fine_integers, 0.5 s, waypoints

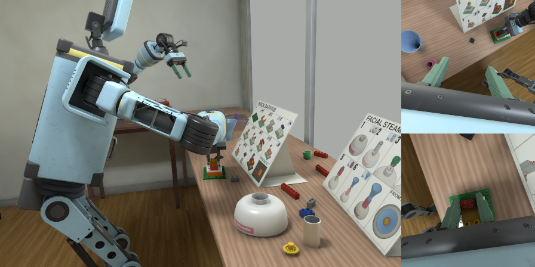R 494 -114 54, 22 43 -88, 90 -44 1, 30. L 521 206 404, 26 -44 -86, -86 -52 0, 71. Base. Camera -70 -1240 478, 40 88 -24, 90 -43 -7
49446,-11375,5362,-23952,-14885,-6130,3012,52070,20622,40428,24389,-13797,6697,7138,0,0,0

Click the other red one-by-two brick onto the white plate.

49377,-11340,5285,-23981,-14894,-6052,4512,52160,20627,40328,24391,-13792,6679,7138,-1,-13,1
